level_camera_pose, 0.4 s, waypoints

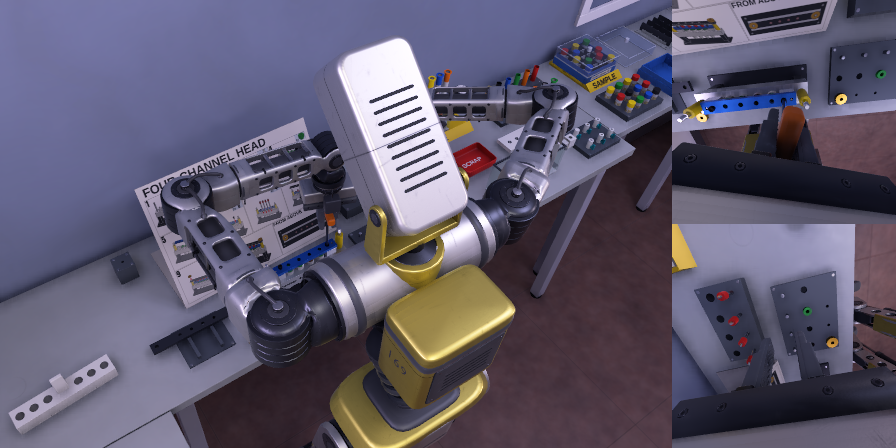R 183 1044 1051, 0 100 0, 56 0 -83, 27. L 12 1025 878, 0 100 0, 97 0 25, 15. Base. Camera 1216, 2 76 65, 100 -3 0
R546761513500600500556500417027 L503756469500600500597500525015 B500500500

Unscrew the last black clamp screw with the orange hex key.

L503756469500600500536500593000
